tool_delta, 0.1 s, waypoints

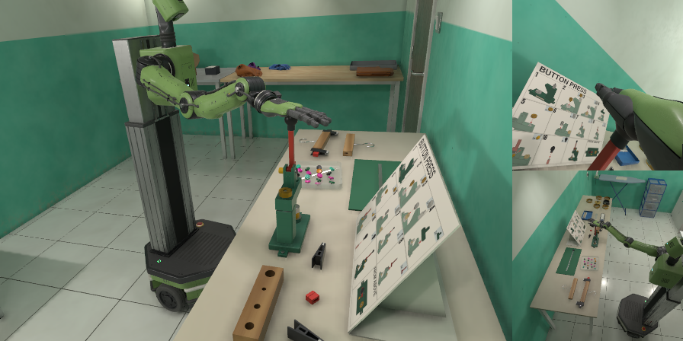R 100 314 865, 31 86 -40, 54 -51 -67, 30, tips 56 104 74, 27 143 97, 5 154 102, -18 145 97. Base. Camera 574, -2 41 91, 100 6 0

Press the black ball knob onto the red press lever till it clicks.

R495480525506498500501t500500500i500500500m500500500r500500500 B500500500
